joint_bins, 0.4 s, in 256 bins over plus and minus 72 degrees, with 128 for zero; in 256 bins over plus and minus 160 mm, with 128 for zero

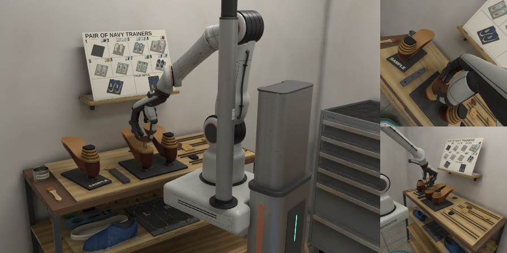R joints 8 -18 142 16 24 -37, 479 -8 187, 0 0 -100, 100 8 0, 42, tips 21 37 176, 33 103 177, 9 99 178, -14 60 80, -31 60 72. Torso joints 530. Base. Camera -755 1098 717, 64 -72 -29, -75 -66 0

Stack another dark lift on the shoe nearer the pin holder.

128 130 128 131 126 125 51 128 128 128 128 128 128 128 128 128 128 128 128 128 128 128 128 128 128 128
